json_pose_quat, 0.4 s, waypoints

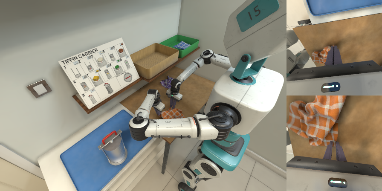R 433 -66 13, -1 0 -100, 100 -3 -1, 15. L 432 130 95, 0 -26 -97, 100 0 0, 2. Base. Camera 30 641 900, 54 -49 -69, -70 -71 -5
{"right": {"position": [0.433, -0.066, 0.013], "rotation": [0.003, -0.717, -0.697, 0.002], "gripper": 0.015}, "left": {"position": [0.432, 0.130, 0.095], "rotation": [0.094, 0.700, 0.702, -0.091], "gripper": 0.002}, "base": [0.000, 0.000, 0.000]}

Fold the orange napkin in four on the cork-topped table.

{"right": {"position": [0.426, -0.067, 0.010], "rotation": [0.002, -0.717, -0.697, 0.001], "gripper": 0.007}, "left": {"position": [0.432, 0.130, 0.094], "rotation": [0.094, 0.702, 0.700, -0.092], "gripper": 0.003}, "base": [-0.001, 0.000, 0.000]}
